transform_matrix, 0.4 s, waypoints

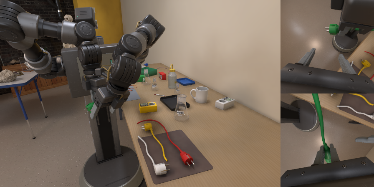R 425 -71 211, 0 -3 -100, 92 39 -1, 18. L 531 -63 217, -45 -36 -82, -40 90 -18, 77. Base. Camera 1085 -130 503, -86 34 -37, 39 92 -6
right matrix: -0.394 0.919 0.005 0.425 0.919 0.394 -0.031 -0.071 -0.030 -0.008 -1.000 0.211; gripper: 0.018
left matrix: -0.797 -0.400 -0.453 0.531 -0.247 0.900 -0.360 -0.063 0.552 -0.175 -0.816 0.217; gripper: 0.077
base: 0.000 0.000 0.000

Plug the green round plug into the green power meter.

right matrix: -0.394 0.919 0.004 0.426 0.919 0.394 -0.033 -0.070 -0.032 -0.009 -0.999 0.211; gripper: 0.000
left matrix: -0.797 -0.401 -0.453 0.531 -0.246 0.899 -0.362 -0.062 0.552 -0.177 -0.815 0.217
base: -0.022 0.001 -0.127
